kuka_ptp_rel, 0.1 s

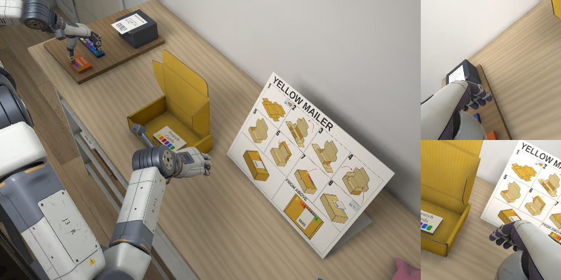R joints -3 58 -31 127 21 -53 62, 411 -229 988, 1 24 -97, 100 -4 0, 86, tips 15 -4 125, 21 97 126, 4 97 125, -12 98 121, -27 95 107. L joints -18 62 -8 121 28 -52 43, 422 362 991, 1 -1 -100, -100 -4 -1, 84, tips 15 3 124, 21 -96 126, 4 -96 125, -13 -97 122, -27 -96 107. Torso joints 900. Base. Camera 72 -798 1907, 38 51 -77, 80 -60 0

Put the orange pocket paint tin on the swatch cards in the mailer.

L: PTP_REL {A1 -1.56, A2 0.89, A3 0.54, A4 -3.17, A5 1.61, A6 3.83, A7 -1.68}
L: GRIP(84.1)
